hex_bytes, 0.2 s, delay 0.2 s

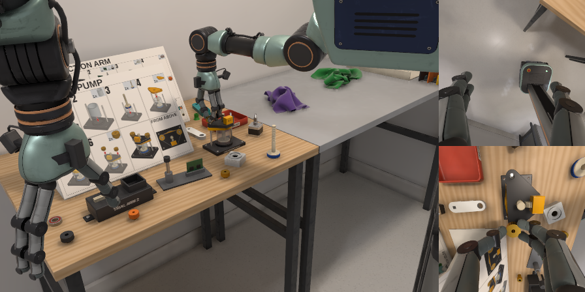R -53 467 1156, 0 100 0, 63 0 -77, 17, tips 0 -17 145, 12 17 146, -12 18 147. L -205 320 420, 0 100 0, 45 0 89, 126, tips 0 75 145, 12 -74 147, -12 -74 147. Base. Camera 586, -2 45 90, 100 5 0

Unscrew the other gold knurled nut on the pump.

8028007EE7FF803B7ECFD8007DB80580082E803800825805800800800800800800000800800800800800800800800800800800800
